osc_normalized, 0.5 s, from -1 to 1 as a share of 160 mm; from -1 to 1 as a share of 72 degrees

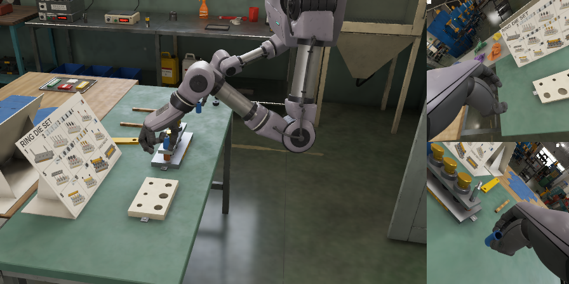R 294 -419 121, 0 -1 -100, 100 1 0, 17, tips 15 30 124, 22 62 126, 5 63 125, -12 41 58, -27 38 54. L 438 310 314, 0 0 -100, -100 0 0, 36, tips 15 -21 124, 23 -72 125, 5 -72 126, -11 -40 66, -27 -37 59. Base. Camera 392 1295 869, -9 -87 -48, -100 9 2

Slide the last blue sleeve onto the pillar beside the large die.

[0.344, 0.410, 0.426, 0.002, -0.006, -0.001, 0.96, 0.000, 0.006, -0.006, 0.000, -0.007, 0.000, 0.000, 0.000, 0.000, -0.001, 0.005, -0.006, 0.000, 0.002, -0.008, 0.000, 0.000, 0.000, 0.000, 0.000, 0.000, 0.25, 0.000, 0.000, 0.000, 0.000, 0.000, 0.000, 0.000, 0.000, 0.000, 0.000, 0.000, 0.000, 0.000, 0.000, 0.000, 0.000, 0.000, 0.000]
